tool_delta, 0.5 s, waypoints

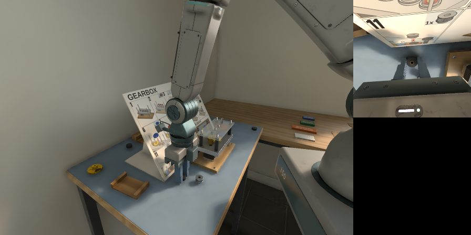R 13 365 416, 0 100 0, 56 0 83, 25. Base. Camera 1231, -1 37 93, 100 1 0

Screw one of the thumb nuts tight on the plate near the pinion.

R498502475500500474475
